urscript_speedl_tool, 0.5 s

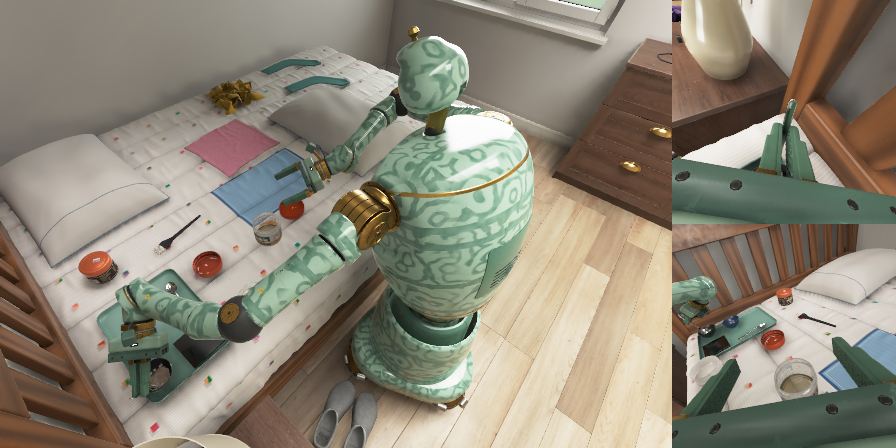R -149 712 744, -90 32 -31, -32 0 95, 110. L -423 821 194, 10 56 -82, -99 0 -12, 7. Base. Camera 923, 2 76 65, 100 -2 0

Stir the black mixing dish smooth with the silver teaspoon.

speedl(in_tool([0.000, 0.000, 0.000, 0.00, 0.00, 0.00]), a=5) # right
rq_move(0) # right
speedl(in_tool([-0.005, 0.026, 0.001, 0.00, -0.13, 0.00]), a=5) # left
rq_move(255) # left
set_base([0.000, 0.000, 0.000])
